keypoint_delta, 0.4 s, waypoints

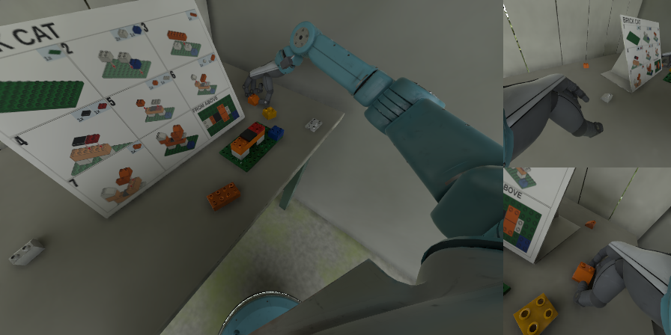R 12 342 521, -20 94 -26, -79 0 61, 16, tips 18 25 107, 17 67 108, 6 45 62. L -451 246 -85, 61 71 35, 50 0 -86, 34, tips 15 -13 124, 15 -80 125, 6 -44 74. Base. Camera 339, 0 81 58, 100 0 0

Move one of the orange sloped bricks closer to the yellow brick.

R500504500488501509512501491t500508497i502491496m500499501 L500500500497500504502500496t500500500i500501500m500500500
